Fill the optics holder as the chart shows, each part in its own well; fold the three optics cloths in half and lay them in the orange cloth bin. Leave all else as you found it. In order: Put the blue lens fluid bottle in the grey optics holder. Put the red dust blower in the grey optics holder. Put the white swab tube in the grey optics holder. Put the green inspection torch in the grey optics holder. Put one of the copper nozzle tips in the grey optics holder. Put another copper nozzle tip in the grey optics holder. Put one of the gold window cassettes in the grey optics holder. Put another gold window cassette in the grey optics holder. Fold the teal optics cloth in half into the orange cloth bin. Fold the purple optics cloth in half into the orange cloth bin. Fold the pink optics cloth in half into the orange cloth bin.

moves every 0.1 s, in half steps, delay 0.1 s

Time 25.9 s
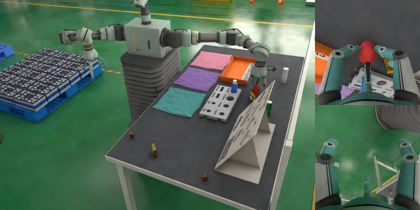C536 R380705645500600500589500454142t500418647i571541647m429541647e333666694 L629735606500600500553500415038t500527646i522487646m476487646e605680672

hold
L498484502t500491497m512506495
L498472502
L500454502
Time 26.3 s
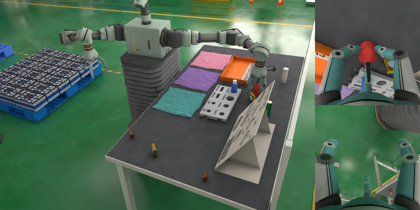C536 R380705645500600500589500454142t500418647i571541647m429541647e333666694 L629734606500600500553500415037t500527646i522487646m476487646e605679672

L498438502
L494422498
L486416494500504502500e498464482
L478430484500516502500e496470478
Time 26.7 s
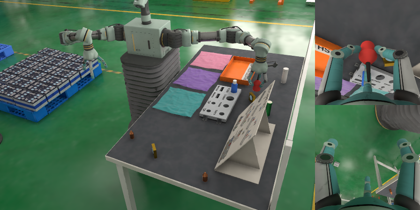C536 R380705645500600500589500454142t500418647i571541647m429541647e333666694 L629725606500600500553500415037t500527646i523487646m476487646e604673671

L470450478500528500500
L464472470500538500500
L458484464500542500500
L454492460500544500500
